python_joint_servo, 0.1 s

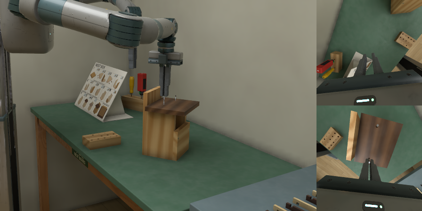R joints 76 42 -83 106 79 -91 0, 586 -215 276, 0 0 -100, 89 -46 0, 6. L joints 107 47 -118 124 90 -70 45, 498 239 318, 0 0 -100, -48 -88 0, 20. Torso joints 881. Base. Camera 325 -1676 599, 16 96 -25, 99 -15 3
right.servo_j([1.326, 0.733, -1.442, 1.850, 1.386, -1.584, 0.006])
right.gripper.move(0.006)
left.servo_j([1.860, 0.829, -2.067, 2.168, 1.574, -1.226, 0.793])
left.gripper.move(0.020)
torso.move(0.881)
base.move(0.000, 0.000, 0.000)

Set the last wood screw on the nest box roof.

right.servo_j([1.302, 0.732, -1.451, 1.844, 1.362, -1.564, 0.003])
right.gripper.move(0.000)
